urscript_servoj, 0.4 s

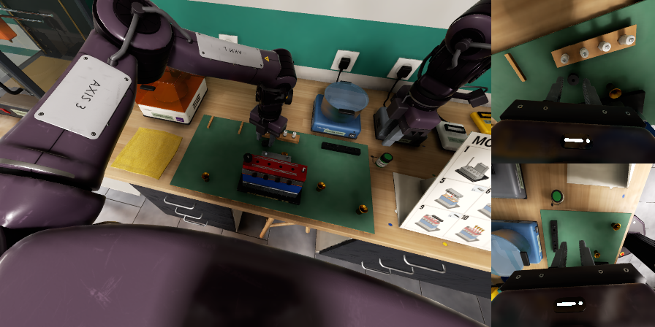R joints 123 40 -128 91 -74 24 39, 530 -266 945, 0 0 -100, -99 -13 0, 24. L joints 100 7 -124 71 -61 20 -46, 556 53 801, 0 0 -100, -37 -93 0, 38. Torso joints 664. Base. Camera 122 15 1359, 49 13 -86, 24 -97 0
servoj([2.1545, 0.7019, -2.2332, 1.5957, -1.2999, 0.4236, 0.6799]) # right
rq_move(200) # right
servoj([1.7457, 0.1204, -2.1729, 1.2380, -1.0690, 0.3432, -0.7945]) # left
rq_move(166) # left
set_torso([0.664])
set_base([0.000, 0.000, 0.0000])

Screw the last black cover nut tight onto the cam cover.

servoj([1.7144, 0.1100, -2.1834, 1.2163, -1.0488, 0.3281, -0.7973]) # left
set_base([0.000, 0.000, 0.0004])
